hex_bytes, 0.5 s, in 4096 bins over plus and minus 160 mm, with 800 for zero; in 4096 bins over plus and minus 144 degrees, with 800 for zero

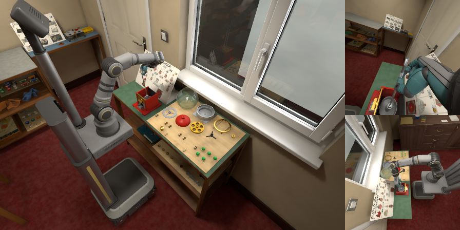R -210 814 1137, -39 90 -17, -40 0 92, 0, tips 15 29 91, 16 45 92, 6 37 54. Base. Camera 1920, 0 74 68, 100 0 0

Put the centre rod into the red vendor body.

78E7E57CF800800800FFF800800800800800800800800800800800800
